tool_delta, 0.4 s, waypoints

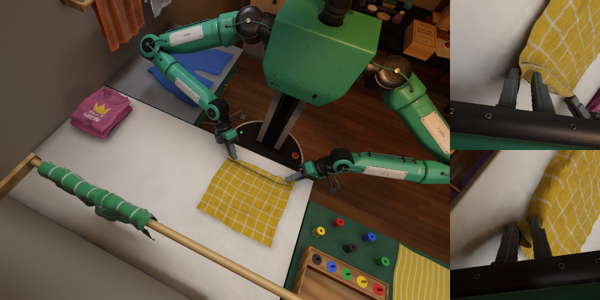R 111 857 460, 36 74 -57, 41 -68 -62, 18. L 345 857 358, -66 75 -8, -74 -67 -11, 18. Base. Camera 1664, 8 87 49, 100 -9 0

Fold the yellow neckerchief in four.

R503490484500500500500 L497490483500500500500
